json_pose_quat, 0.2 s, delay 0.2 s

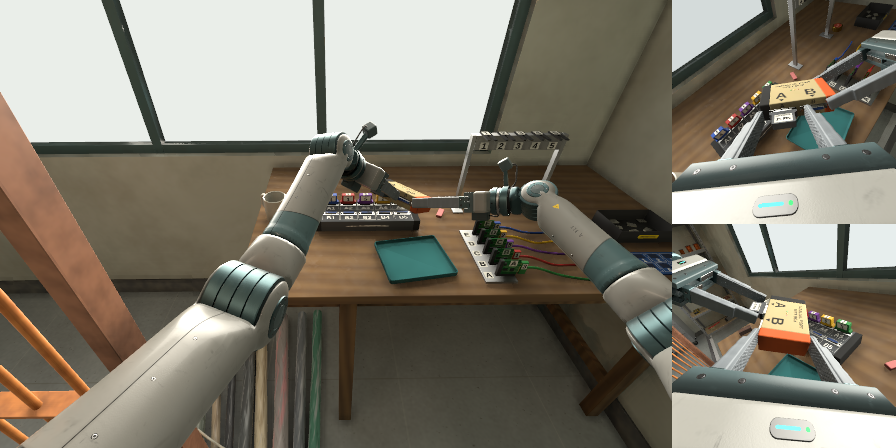R 839 -343 188, 60 73 -33, 61 -68 -40, 90. L 869 -231 221, 50 -57 -65, -77 -64 -4, 75. Camera 144 -15 656, 80 -10 -59, -13 -99 0
{"right": {"position": [0.839, -0.343, 0.188], "rotation": [0.355, -0.796, -0.180, -0.456], "gripper": 0.090}, "left": {"position": [0.869, -0.231, 0.221], "rotation": [0.162, 0.819, -0.394, 0.383], "gripper": 0.075}}

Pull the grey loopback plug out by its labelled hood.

{"right": {"position": [0.839, -0.343, 0.189], "rotation": [0.357, -0.794, -0.179, -0.458], "gripper": 0.079}, "left": {"gripper": 0.010}}
